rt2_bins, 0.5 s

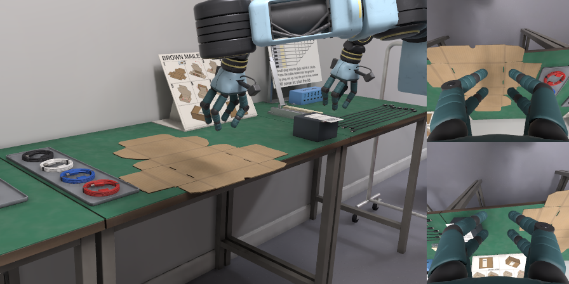R 490 -234 168, 24 0 -97, 0 100 0, 34, tips 19 -25 131, 19 25 131, -19 25 131, -19 -25 131. L 494 224 169, 24 0 -97, -1 100 0, 34, tips 19 25 131, 19 -25 131, -19 -25 131, -19 25 131. Base. Camera -332 954 426, 73 -62 -27, -64 -77 3

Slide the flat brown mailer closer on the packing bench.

0 128 129 128 128 128 128 178 128 128 128 128 128 128 128 128 128 128 128 128 128 129 128 128 128 128 177 128 128 128 128 128 128 128 128 128 128 128 128 216 196 133
